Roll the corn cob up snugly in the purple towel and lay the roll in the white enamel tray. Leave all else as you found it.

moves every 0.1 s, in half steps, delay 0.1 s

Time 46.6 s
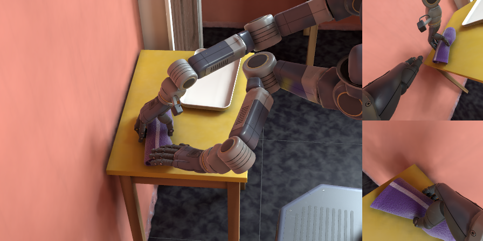C544 R467808555511599501401511494069t515510624i521602625m504586625r487583621l473585609e551753603 L488787495474597504575522438030t555397575i527357597m504346602r483355597l460377585e544743543

R508498500m500495500r500495500l499495500
Rt500504500m500495500r500495500
R504496501m500495500r500495500l500496500
R504480501m500495500r500495500l500495500
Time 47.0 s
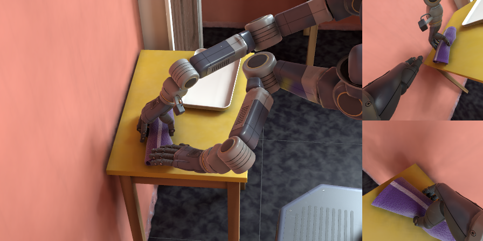C544 R468808555511599501401511494065t516512624i521602625m504581625r487579621l472579609e552753604 L488787495474597504575522438030t555397575i527357597m504346602r483355597l460377585e544743543

R502460501t499504500m500494500r500495500l500495500
R503432503t499499500m500494500r500495500l500495500
R507414510m500494500r501495500l500495500e489470520
R520422538501502504500m500494500r500495500l500495500e501484546
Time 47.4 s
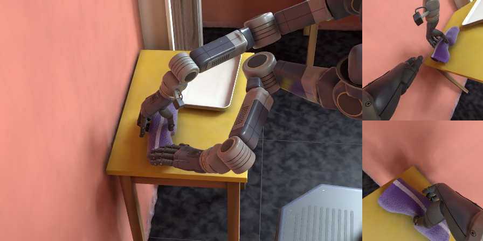C544 R468800555511599501401511494062t515512625i521602625m504576626r487574622l472574609e551751606 L488787495474597504575522438030t555397575i527357597m504346602r483355597l460377585e544743543

R532446566500504506500m500494500r500495500l500495500e520508567
R542474585500506506500m500494500r500495500l500495500e538524578
R547492594500506506500m500494500r500495500l500495500
R548500596502506506500m500494500r500495500l500495500
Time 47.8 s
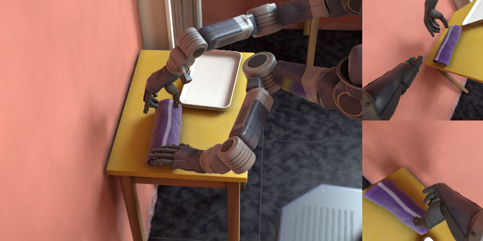C544 R474787567506600501400506496060t515511625i521602625m504569626r487568622l473567609e555752619 L488787495474597504575522438030t555397575i527357597m504346602r483355597l460377585e544742543

R547500594502506506500m500493500r500495500l500495500
R547498593500506506500m500493500r500495500l500495500e564530560
R547498594500506506500m500493500r500495500l500495500e567526557
R547498594502506506500m500493499r500495500l500495500e571526548
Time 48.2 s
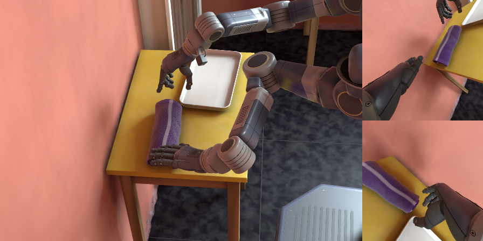C544 R484787588501600501400501501056t515511625i521602625m504560626r487562622l473561609e569760634 L488787495475597504575522438030t555397575i527357597m504346602r483355597l460377585e544743543

R545498593502506506500m500493499r500495500l500495500e572526539
R545500593502506506500t500505500i499500500m500498499r500506501l499504501e574524532
R546502591500506506500t501514499i499495502m500498499r500517500l500519500e576524525
R543512581500504506500t500508500i500497500m500498500r500494499l500499500
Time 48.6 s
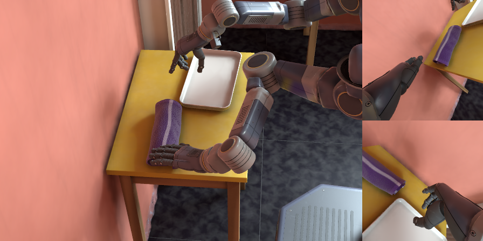C544 R493787610495600501400495506051t515511625i521602625m504553625r487558622l472557610e586766643 L488787495474597504575522438030t555397575i527357597m504346602r483355597l460377585e544743543

R537528566502504506500t500507500i500497500r500493499l501491499
R525546536t499505500i500498499r501493499l501491499
R516556510t500506500i500497499r501494500l501494499
R516550497t500505500i500497500r500495500
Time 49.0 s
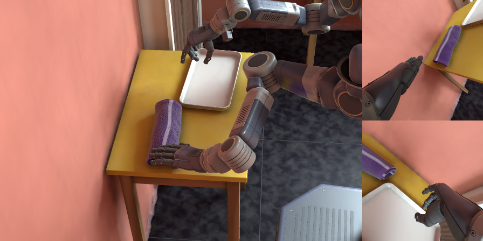C544 R501793624491600502401491509037t515522624i521597626m504551625r487557622l472556610e601773644 L488787495474597504575522438030t555397575i527357597m504346602r483355597l460377585e544743543

R523536493t500505500i500495500r500495500e527518486
R527528492t500505500i500495500r500497500
R529524491t500505500i500496500
R529520493t500505500i500495500
